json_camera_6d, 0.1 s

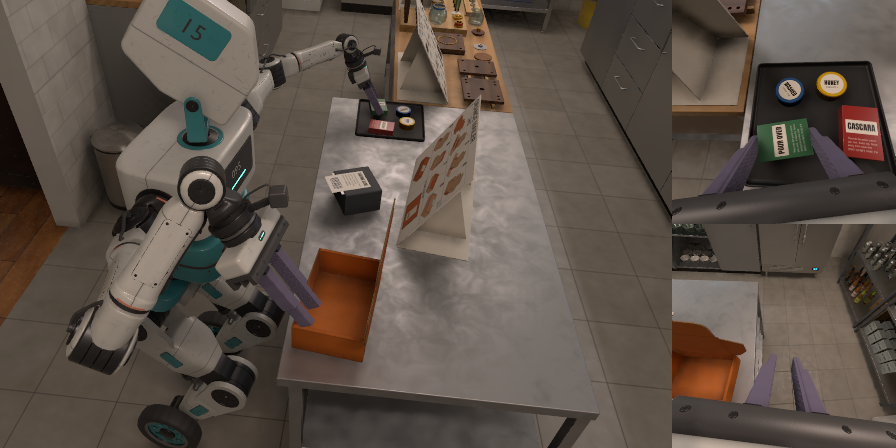R -44 133 848, 52 73 44, -27 63 -73, 26. L 150 -432 1975, 44 64 62, 7 67 -74, 83. Base. Camera 1023, 5 -74 -67
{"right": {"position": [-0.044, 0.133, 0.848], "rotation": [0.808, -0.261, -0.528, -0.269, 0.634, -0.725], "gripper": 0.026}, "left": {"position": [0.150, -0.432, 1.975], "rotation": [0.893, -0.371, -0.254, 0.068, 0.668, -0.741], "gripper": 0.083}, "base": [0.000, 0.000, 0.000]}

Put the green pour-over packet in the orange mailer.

{"right": {"position": [-0.045, 0.133, 0.848], "rotation": [0.808, -0.261, -0.528, -0.269, 0.634, -0.725], "gripper": 0.026}, "left": {"position": [0.153, -0.456, 1.947], "rotation": [0.893, -0.371, -0.253, 0.068, 0.669, -0.740], "gripper": 0.078}, "base": [0.000, 0.000, 0.000]}
